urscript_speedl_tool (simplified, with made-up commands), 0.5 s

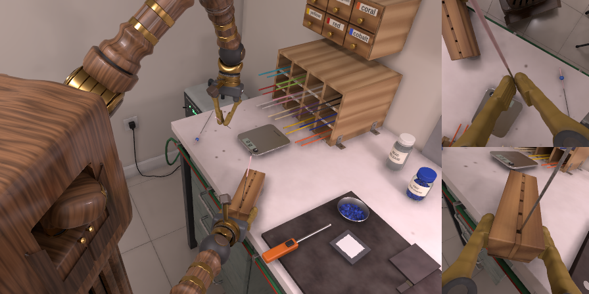R 66 750 596, 34 38 86, 93 0 -37, 60. L 17 611 830, -9 97 -21, -95 -2 32, 1. Camera 779, 1 66 76, 100 -1 0

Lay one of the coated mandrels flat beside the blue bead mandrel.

right: speedl(in_tool([0.000, 0.000, 0.000, 0.00, 0.00, 0.00]), a=5)
right: rq_move(126)
left: speedl(in_tool([-0.136, 0.096, 0.107, 0.01, -0.69, -0.04]), a=5)
left: rq_move(255)
